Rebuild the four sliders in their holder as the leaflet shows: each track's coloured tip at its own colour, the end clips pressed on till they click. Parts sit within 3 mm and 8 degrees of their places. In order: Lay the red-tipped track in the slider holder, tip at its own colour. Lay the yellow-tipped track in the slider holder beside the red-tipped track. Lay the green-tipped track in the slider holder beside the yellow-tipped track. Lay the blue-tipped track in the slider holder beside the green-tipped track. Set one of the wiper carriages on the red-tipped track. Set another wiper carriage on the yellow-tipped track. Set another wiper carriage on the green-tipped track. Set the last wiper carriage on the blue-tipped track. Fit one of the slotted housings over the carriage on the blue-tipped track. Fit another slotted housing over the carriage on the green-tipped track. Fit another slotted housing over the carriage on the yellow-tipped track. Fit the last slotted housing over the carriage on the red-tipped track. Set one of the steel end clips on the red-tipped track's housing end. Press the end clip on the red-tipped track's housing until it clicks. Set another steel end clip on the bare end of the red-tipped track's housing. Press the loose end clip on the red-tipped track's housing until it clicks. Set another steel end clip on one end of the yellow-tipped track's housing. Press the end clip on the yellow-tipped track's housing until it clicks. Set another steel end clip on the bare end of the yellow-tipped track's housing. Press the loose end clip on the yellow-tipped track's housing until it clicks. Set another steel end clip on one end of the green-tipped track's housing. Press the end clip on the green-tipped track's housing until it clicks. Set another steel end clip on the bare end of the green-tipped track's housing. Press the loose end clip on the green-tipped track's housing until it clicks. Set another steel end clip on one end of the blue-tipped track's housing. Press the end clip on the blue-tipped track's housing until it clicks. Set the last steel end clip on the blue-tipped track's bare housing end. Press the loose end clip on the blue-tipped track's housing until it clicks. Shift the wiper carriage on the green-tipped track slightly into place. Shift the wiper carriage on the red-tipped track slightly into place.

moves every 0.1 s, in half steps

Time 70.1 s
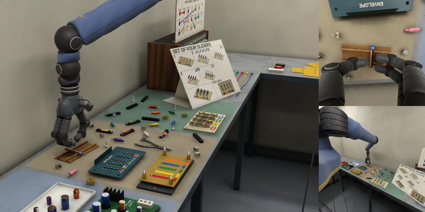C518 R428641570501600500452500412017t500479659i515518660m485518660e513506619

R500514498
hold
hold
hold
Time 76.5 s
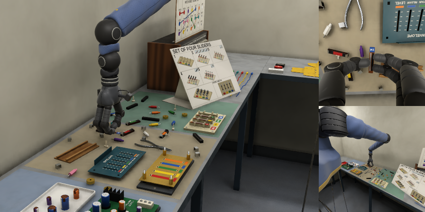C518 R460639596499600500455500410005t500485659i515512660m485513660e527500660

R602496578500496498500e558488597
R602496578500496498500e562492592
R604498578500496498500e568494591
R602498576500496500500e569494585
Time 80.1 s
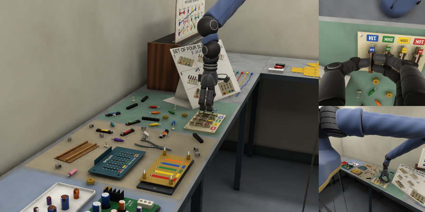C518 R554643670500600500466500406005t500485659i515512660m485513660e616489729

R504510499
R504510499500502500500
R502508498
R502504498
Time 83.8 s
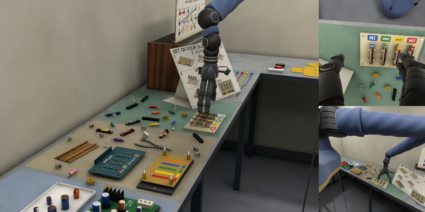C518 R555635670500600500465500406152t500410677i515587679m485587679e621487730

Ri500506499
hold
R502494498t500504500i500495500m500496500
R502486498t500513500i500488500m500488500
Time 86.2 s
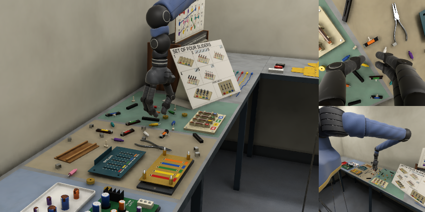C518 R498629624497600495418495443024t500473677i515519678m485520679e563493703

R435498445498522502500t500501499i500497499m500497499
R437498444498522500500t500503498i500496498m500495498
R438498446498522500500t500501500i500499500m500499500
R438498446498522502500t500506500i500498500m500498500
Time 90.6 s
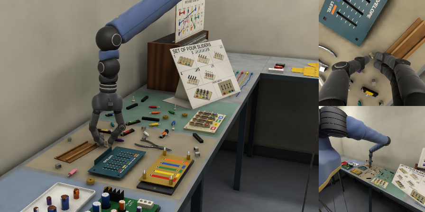C518 R454645589495600492402493483008t500484676i515514678m485514678e529508661

Rt500504500i500494500m500494500
Rt500504501i500494500m500494500
Rt500504501
Rt500502500i500499500m500499500
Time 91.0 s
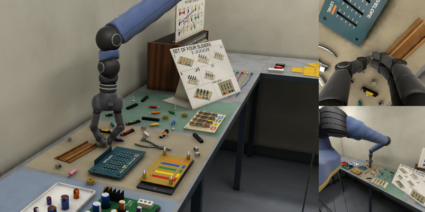C518 R454645589495600492402493483000t500488677i515508678m485508678e529508661

Rt500504498i500496498m500496498
Rt500506497i500494498m500495498
Rt500508496i500493497m500493497
Rt500507497
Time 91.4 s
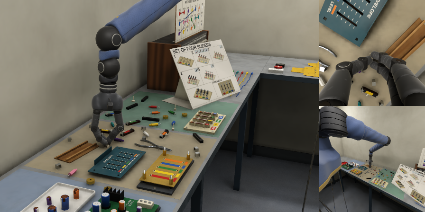C518 R454645589495600492402493483000t500491676i515506678m485505677e529508661

R502494498
R502482500e498490498
R504464499
R511444504500498500500
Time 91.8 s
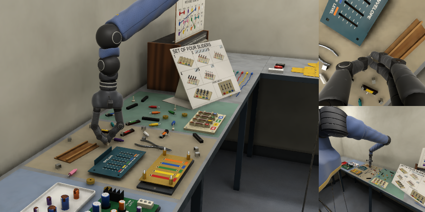C518 R454641589495600492402493483000t500492676i515506677m485504677e529506662

R526436512
R553440529500496500500
R577452541500494500500e542474569
R595470553500494498500e551478575
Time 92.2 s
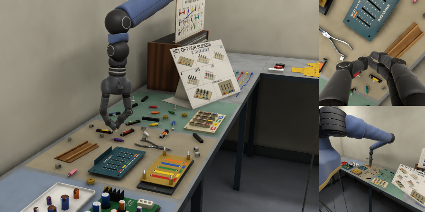C518 R463630595494600492402493480000t500492676i515506677m485504677e536499674

R603486558500492498500i500494498e560486578
R606496559500492498500e566496577
R605496557500492498500e567494573
R605496555500492498500e573494574
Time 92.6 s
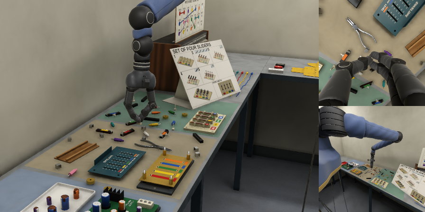C518 R485629607495600492403493475000t500492676i515506678m485504677e550496691

R605494557500492498500e577494572
R606496559500492498500e581492569
R605496557500492498500e582492565
R605496557500492498500e588492564
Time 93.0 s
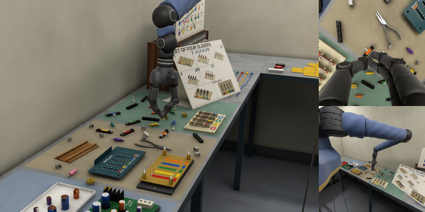C518 R507628620496600491405493470000t500492676i515505678m485504677e567494706

R605496557500492498500e592494559
R603496558500492498500e593490555
R603498556500492500500
R594502551500494500500
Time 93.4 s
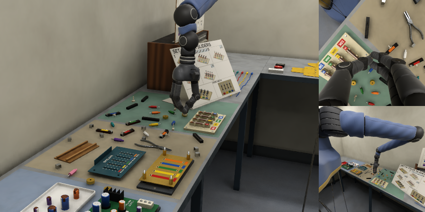C518 R528628632496599491407493464000t500492676i515505678m485504677e587492719

R586510546500496498500
R559522534
R539534519
R517534508
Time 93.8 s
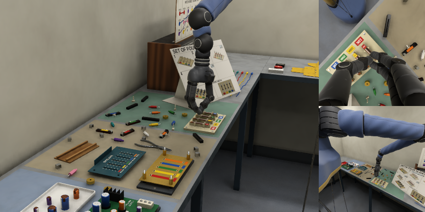C518 R542633640497600491408493462000t500492676i515505678m485504677e599492724

R506528501502498500500
R502512498
R504502497
hold
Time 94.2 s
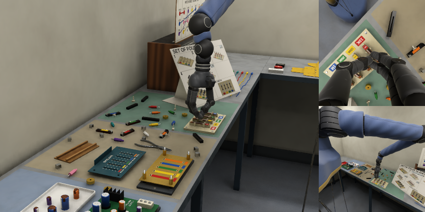C518 R542637640497600491408494462000t500492676i515505678m485504677e597493723

hold
hold
hold
hold
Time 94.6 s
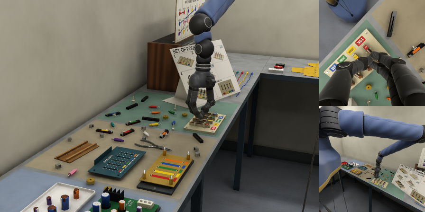C518 R543637640497600491408494462000t500492676i515505678m485504677e597493723

hold
hold
R502496498
hold
hold
R502498498
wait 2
R502500498500504502500
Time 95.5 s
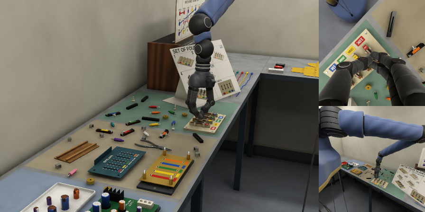C518 R542637640497600491408494462000t500492676i515505678m485504677e597493723

R501502496498506502500t500505498i500494497
R501504496498506502500
R502506498
R502506498
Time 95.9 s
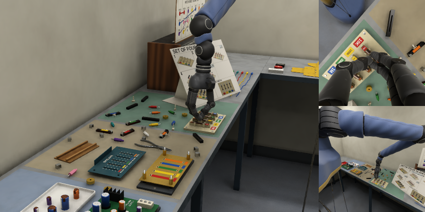C518 R542639640496599491407493465000t500491676i515505677m485504677e597494723

R500504498
R502502498
R502502500
R504502499
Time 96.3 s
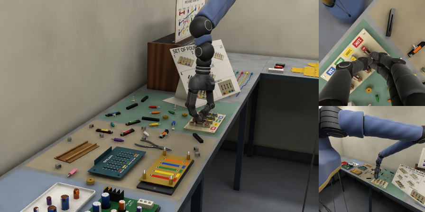C518 R542640640495599491407492465000t500491676i515505677m485504677e597494723

R504504499
R502496498
hold
hold
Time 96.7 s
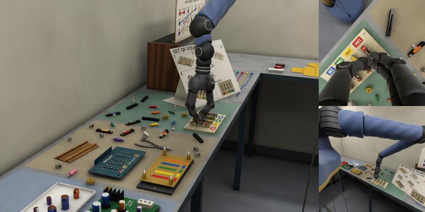C518 R542640640495599491407492465000t500491676i515505677m485504677e597494723

hold
hold
hold
R502496498500486500500t500503499i500497499m500498499
R502498498500474500500t500501500i500499500m500499500
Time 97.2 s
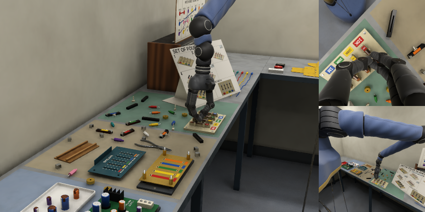C518 R542640640496599490409492459000t500491676i515505677m485504677e597494723

R502498498500480500500t500499500i500501500m500501500
Rt500497500i500503500m500503500
Rt500496500i500504500m500504500
Rt500492500i500509500m500509500
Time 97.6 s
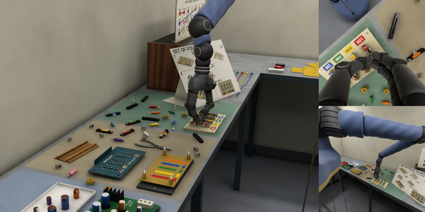C518 R542640640497599490412493454000t500488676i515509678m485507677e596494723

Rt500492500i500509500m500510501
Rt500495500m500508501
Rm500505501
hold
R502494500
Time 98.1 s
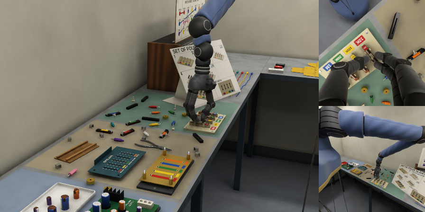C518 R542640640497599490412493454013t500481676i515517678m485516678e596494723

R502482500
R500466498500498502500
R491452493502496502500
R476448489504494501500
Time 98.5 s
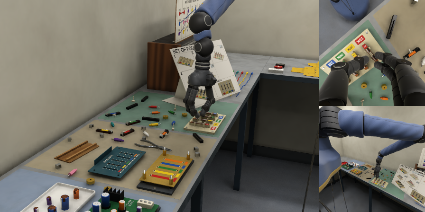C518 R541634640496599491412492453013t500481676i515517678m485517678e598493724

R446462476509488505500
R422484467511482506500
R412504462513480506500e407514455
R422520467513482506500e410512452
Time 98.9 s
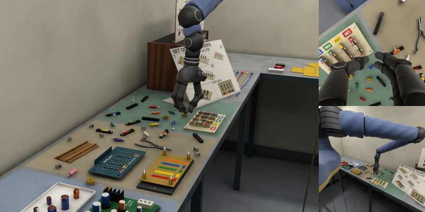C518 R526630634493600496419492443013t500481676i515517678m485517678e585494717

R446530476509486507500
R467536485507492505500
R487534494
R495524497
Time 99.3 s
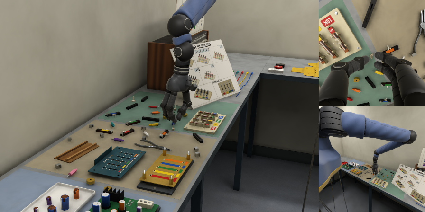C518 R517638631491600501423494437013t500481676i515517678m485517678e573498710

R502512500
R502502498
hold
hold
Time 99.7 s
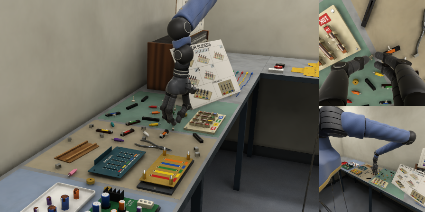C518 R517640631490600501423493437013t500481676i515517678m485517678e573499710

hold
hold
hold
R502510498500498500500
R500522498500496500500
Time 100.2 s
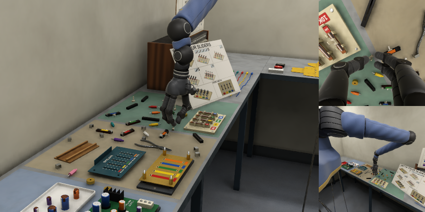C518 R517641631490600501423493436013t500481676i515517678m485517678e573499710

R500524498500496500500
R502518498
R504510497
hold
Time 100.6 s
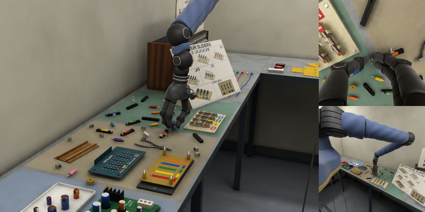C518 R517645630491600501424494435013t500481676i515517678m485517678e572501709

hold
hold
Rt500504500i500496500m500495500
hold
Rt500504501m500495500
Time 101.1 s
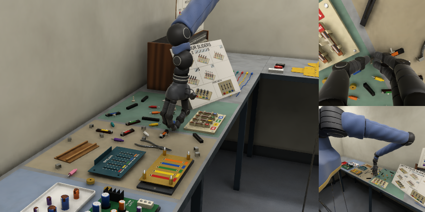C518 R517645631490600501424493435006t500485676i515514678m485513678e572501709

Rt500504501i500496501m500495500
Rt500504500i500496500m500495500
Rt500506500i500495500m500495500
Rt500502499i500499499m500499499
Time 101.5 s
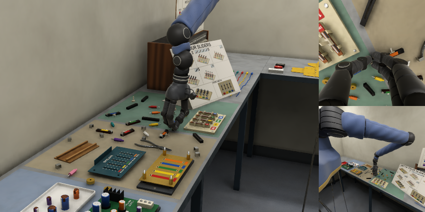C518 R517645631490600501424493435000t500490677i515509678m485508678e572501709

Rt500504498i500497499m500497499
Rt500507497i500495498m500494498
Rt500508497i500494498m500494498
Rt500506498m500494498
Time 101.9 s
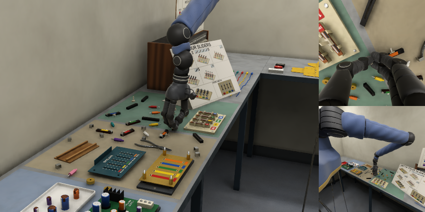C518 R517645631490600501424493435000t500493675i515506677m485507678e572501709

R502488500
R502472500
R506454501500488500500
R515440504500468500500m500494497
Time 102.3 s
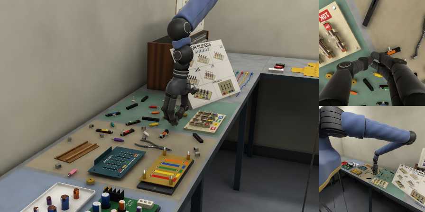C518 R517639631490600500429493430000t500493676i515506677m485507678e574499710

R526440512502452498500e536468527
R537450521502444498500e545468530
R544464526500440498500
R548476525500440498500
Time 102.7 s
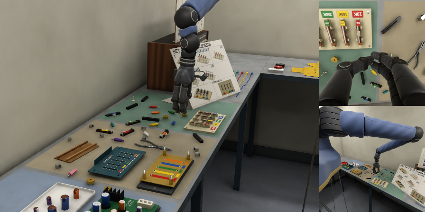C518 R525630636492600497462494408000t500493676i515506677m485507678e584493717

R548486525500440498500
R546492528500440498500
R548494527500438500500
R551494529498438500500
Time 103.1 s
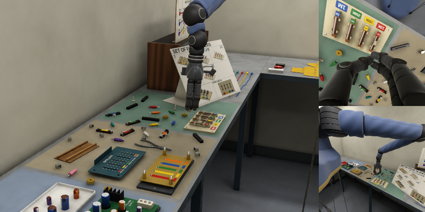C518 R535628642494600494506494400000t500493676i515506677m485507678e595491722

R555498530498440500500
R559504534498440502500
R557514530498450502500
R546528526498470500500
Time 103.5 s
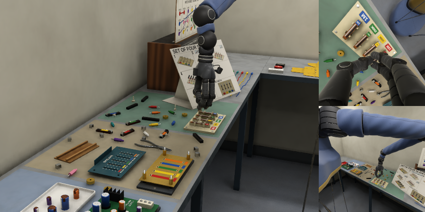C518 R546631648496600491543493410000t500493676i515506677m485507678e608490727

R528534514500486500500
R513532506
R504520499
hold
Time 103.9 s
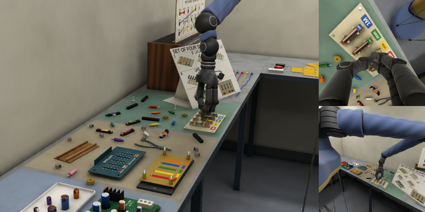C518 R548637650497600491547493412000t500493676i515506677m485507678e609490727

R502498498
hold
hold
hold
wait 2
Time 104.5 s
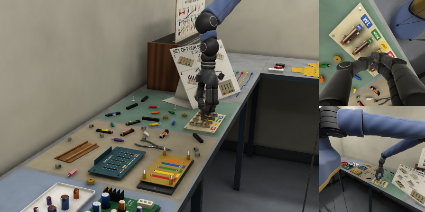C518 R548637650497600491546494412000t500493676i515506677m485507678e609491727

R502498498
R502502498
R504504497
R504504499502500502500
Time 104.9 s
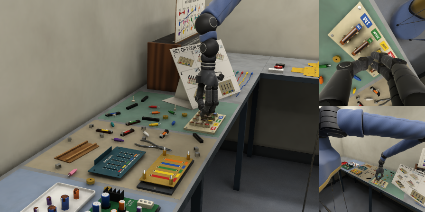C518 R548638650497600491546494412000t500493676i515506677m485507678e608491727

R502504500
R502504498
R504504497
R504504497
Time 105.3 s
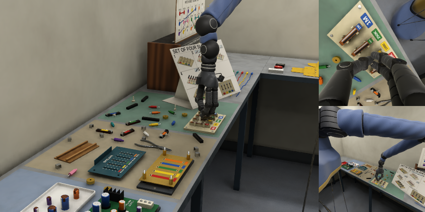C518 R549640650496600492546495412000t500493676i515506677m485507678e607491727

R502504498
R502502498
R502496498
hold
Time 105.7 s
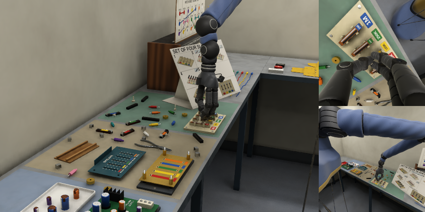C518 R548640650496600492546495412000t500493676i515506677m485506677e607491727

hold
hold
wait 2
R504498497500514500500t500504498m500495498
R504498497500526500500t500501500i500499500m500498500
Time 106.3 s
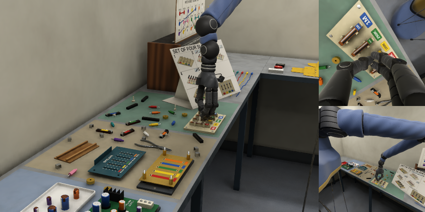C518 R548640650496600492543495410000t500493676i515506677m485506677e607491727

R504498497500520500500t500499500i500501500m500501500
R502498498500508500500t500498500i500502500m500502500
Rt500497500i500504500m500503500
Rt500496500i500505500m500504500
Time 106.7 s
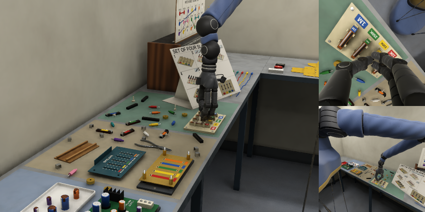C518 R549640650495600492535494406000t500491676i515508677m485509678e607491727

Rt500491501i500508501m500509500
Ri500507501
Ri500505501
hold
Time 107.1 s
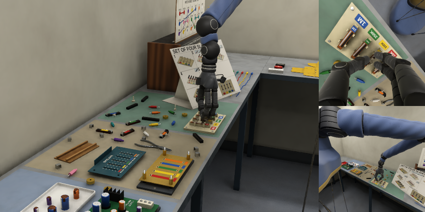C518 R549640650495600492535494406012t500482677i515516678m485517678e607491727

R502494498t500499500
R502480498i500501500
R500464500
R491452509500502500500
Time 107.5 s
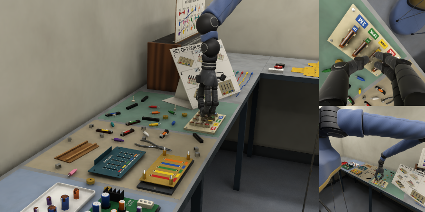C518 R548637650495600492535494406013t500481677i515517678m485518678e609490727

R477448524502504500500
R450460546502506498500
R426478563502510498500
R414492575502512498500
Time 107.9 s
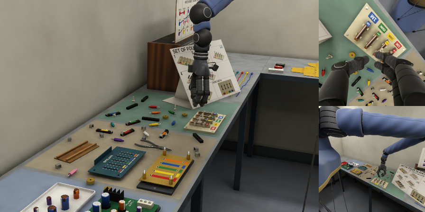C518 R538629659496600493530494405014t500481677i515517678m485518678e611489728

R412498577504514497500
R410500578504516499500
R412500577506516499500
R413498579506516499500
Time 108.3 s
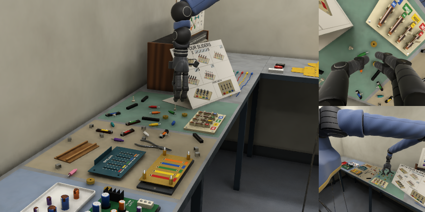C518 R519629676497600495520496402014t500481677i515517678m485518678e605490726

R412498577504518499500e447506481
R413500579504518499500e442506478
R410498578506518501500e442506476
R412500577506516501500
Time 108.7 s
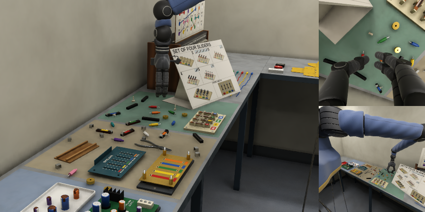C518 R500630693498600497507497400014t500481677i515517678m485518678e594491722

R410498578506516501500
R410498578506516499500
R414500575506514501500
R421506570504512501500
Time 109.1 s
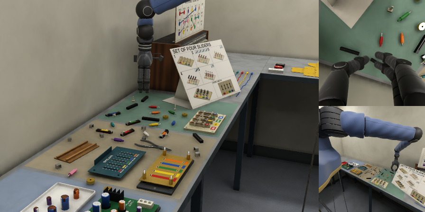C518 R481630710498600500496500400014t500481677i515517678m485518678e580494715

R430512563504510501500e420520449
R446522548504508501500e426524450
R460528534504504501500
R483532519504502501500
